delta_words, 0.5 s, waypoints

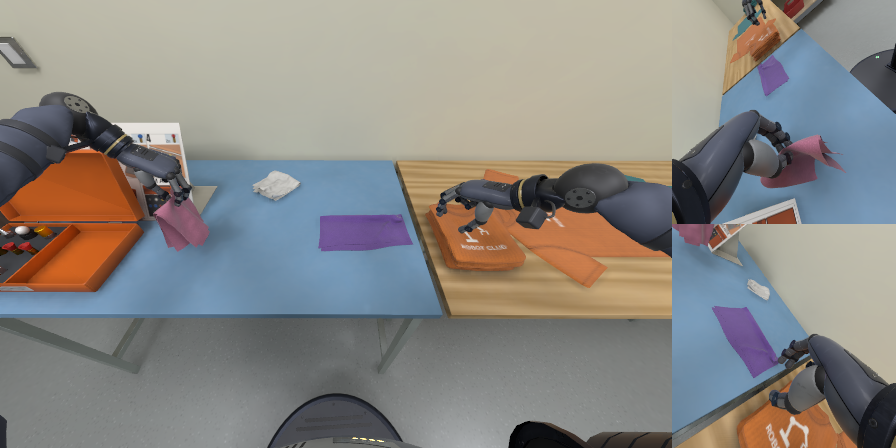R 275 370 375, -13 98 17, -58 -21 79, 43, tips 15 18 124, 24 76 126, 6 76 126, -10 40 66, -22 39 60. L -407 361 434, -7 100 -1, -99 -7 -10, 0, tips 16 -42 123, 24 -57 125, 6 -57 124, -10 -43 56, -22 -42 51. Base. Head -3 46. Camera 535, 0 72 70, 100 0 0

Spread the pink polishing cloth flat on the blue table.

R right 0 open 1t500500500i500500500m500500500r500500499l500500500 L right 43 down 29 away 5 tipleft 2t501492497i499504499m500503499r500500500l500500500 B500500500
